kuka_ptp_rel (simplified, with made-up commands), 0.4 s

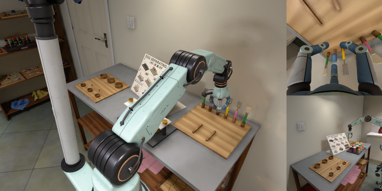R joints -2 54 56 -8 60 -19, 677 -7 950, 8 -12 -99, 90 43 2, 34, tips 0 -24 147, 22 13 146, -22 13 147. Torso joints 309. Base. Camera -191 -312 1596, 57 61 -55, 72 -70 -2

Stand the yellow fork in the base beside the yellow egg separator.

PTP_REL {A1 0.13, A2 1.35, A3 -8.82, A4 -1.03, A5 2.78, A6 -12.99}
GRIP(26.4)
SET_thumb({thumb_x 0.0, thumb_y -0.9, thumb_z 0.6})
SET_index({index_x 0.7, index_y 0.8, index_z 1.2})
SET_middle({middle_x -0.1, middle_y 0.5, middle_z 1.2})
